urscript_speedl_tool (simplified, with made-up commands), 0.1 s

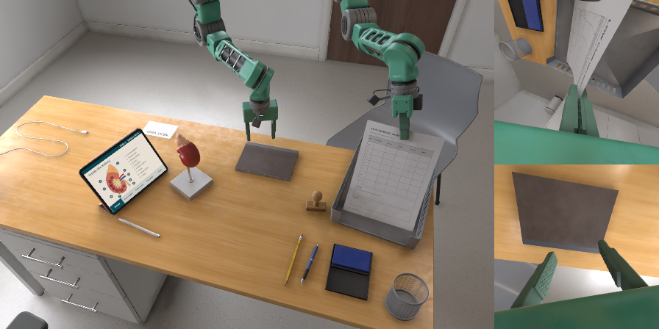R 5 933 1008, 0 100 -1, -100 0 -9, 74. L 406 781 807, 13 91 -39, 43 30 85, 1. Base. Camera 1013, -3 73 68, 100 5 0

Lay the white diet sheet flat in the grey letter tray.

right: speedl(in_tool([-0.064, 0.023, -0.139, 0.02, -0.04, 0.01]), a=5)
right: rq_move(0)
left: speedl(in_tool([0.039, 0.189, 0.128, 0.00, 0.00, 0.00]), a=5)
left: rq_move(255)
set_base([0.000, 0.000, 0.00])
